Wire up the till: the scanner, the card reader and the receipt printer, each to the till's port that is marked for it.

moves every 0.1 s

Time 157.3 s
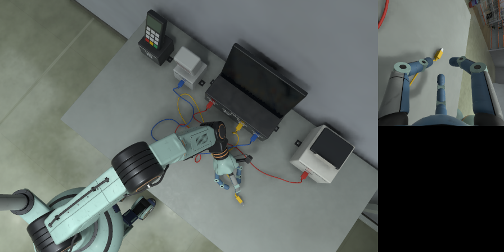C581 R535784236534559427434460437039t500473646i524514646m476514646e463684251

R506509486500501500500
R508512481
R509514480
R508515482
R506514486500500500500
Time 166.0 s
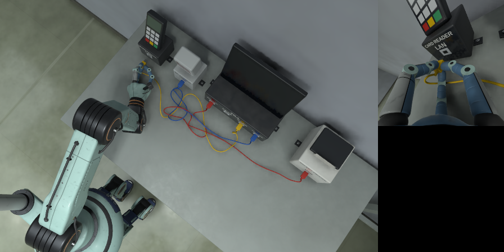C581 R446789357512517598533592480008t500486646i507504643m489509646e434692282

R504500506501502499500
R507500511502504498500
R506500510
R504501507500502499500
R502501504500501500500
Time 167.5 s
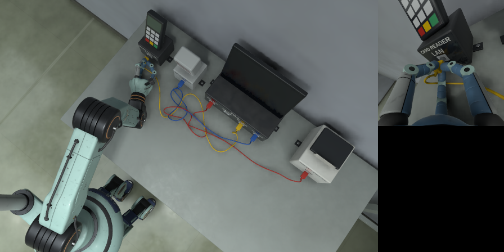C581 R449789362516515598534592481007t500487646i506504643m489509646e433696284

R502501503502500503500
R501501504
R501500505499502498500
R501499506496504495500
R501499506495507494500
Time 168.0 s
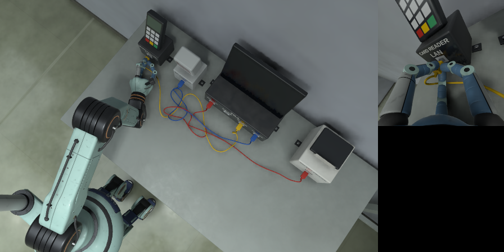C581 R450789363519515597534592479006t500488646i505503642m490509645e431695284

R501500505496510495500
R499500503499513497500
R499500502501514500500
R500501502502515503500
R501501501503515504500
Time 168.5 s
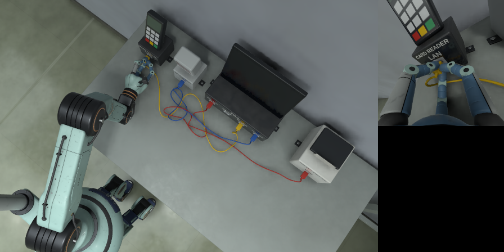C581 R450789363540516590530591470004t500488645i504503642m490510645e421695288

R500501501503513502500
R500501501501511501500
R501501500500507500500
hold
hold
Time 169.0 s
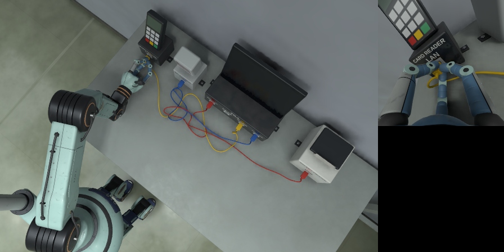C581 R450789363553515583524592469004t500488646i504502642m491510645e415696290

R501500500
Rt500515492i489494492m516486488
R501500501t500516491i488493491m518485487
hold
R502500502
R503501503
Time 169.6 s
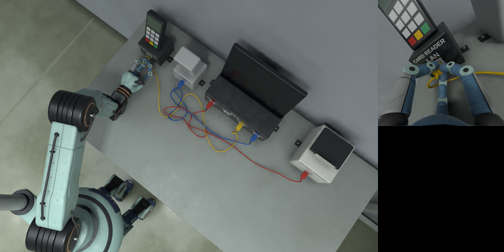C581 R450789363553515583524592468004t500488645i504502642m492510645e415696290

R504501504i487493491
R505501505t500516491m518484486
R505501506i487492490
R505501506t500516491i487492490m518483486
R505501507
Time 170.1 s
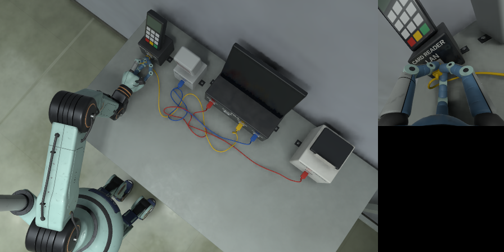C581 R451789364553515583524592469003t500489645i503502641m492511644e416696290

R506501508t500518490i486491489m519482484
R506501509i485491489m520482484
R505501508
hold
R505501507
hold
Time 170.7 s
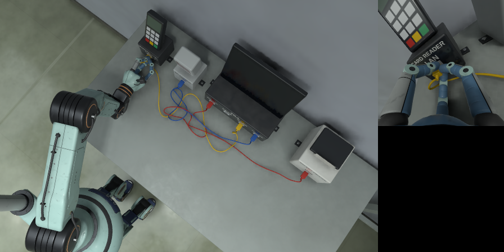C581 R452790365553515583524592468002t500489645i502502640m493512644e416697290

hold
R503500505t500516491i488492491m517483486
R501500502t500514492i490493493m515484488
R500500501t500513493i491494494m514484489
R500500500t500512494i492495495m513485490
R500499499i493495496m512486491
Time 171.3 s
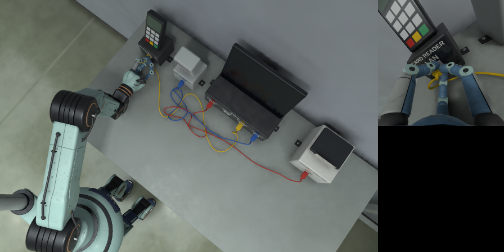C581 R452789365553515583524592468003t500489645i502502641m492512645e416696290

R499500499t500512494
R499500499t500507497i498498499m507489495
hold
R499500499
hold
Rt500509496i497498498m508489494
Rt500510495i495497497m510488493
Rt500511495m511490493
Rt500506496i499500499m507492495
R500500500t500498499i508504503m498497499
Rt500492501i514508505m492501501
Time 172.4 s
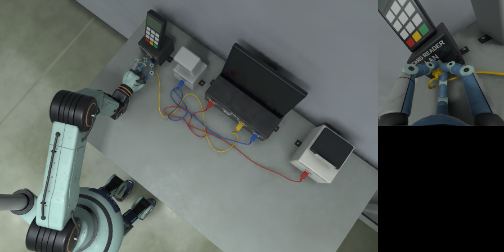C581 R452790364554515583524592468008t500486645i507504643m491511645e416696290

Rt500492501i514508505m491501501
R498498497498500502500t500494501m491501501
R496497493495500504500t500496501i505503501m491500501
R493494489492500506500t500498500m495499500
R491493486491500507500t500499500m499499500
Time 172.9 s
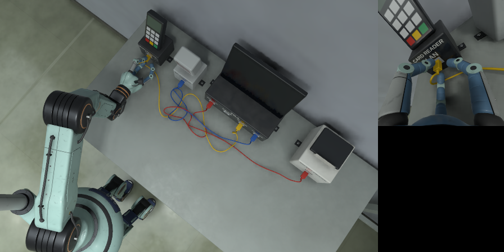C581 R449788361552526581517590460029t500478647i519511647m480511647e415690288

R491492485492500506500
R492493487494500505500
R495495492
R499499497
hold
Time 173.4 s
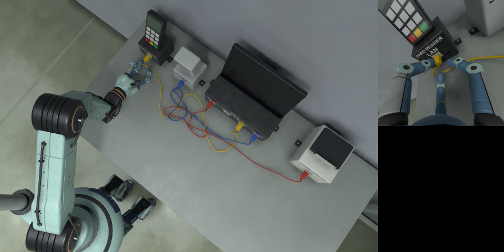C581 R446786356550534579512588454028t500478647i519511647m481511647e413681284

hold
R495492493t500494500i505503500m495503500
R489483486
R483476479
R480472476
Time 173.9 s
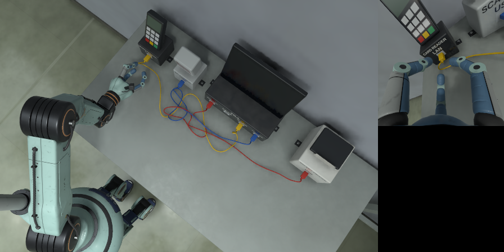C581 R441778349550534580512588454039t500472647i524514647m476513647e410674280

R480471475
R481473476
R485478481
R489484487
R494492493
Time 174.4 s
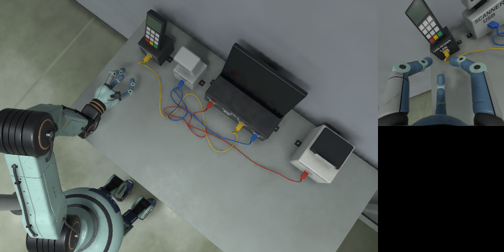C581 R433766339550534580512588455040t500472647i524514647m476514647e404661270

R498497498
R500500500
R500500500
hold
hold
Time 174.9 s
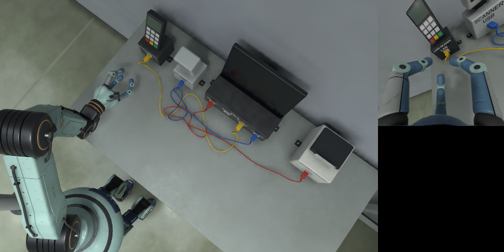C581 R432766338550534579512588454040t500472647i524514647m476514647e403660269

hold
hold
hold
hold
hold
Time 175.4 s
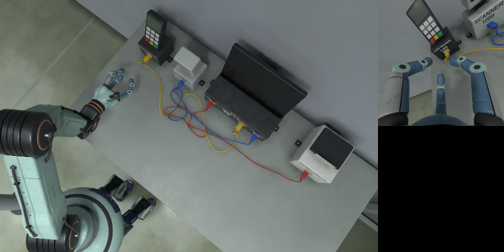C581 R432766339550534579512588454040t500472647i524514647m476514647e403660269

done
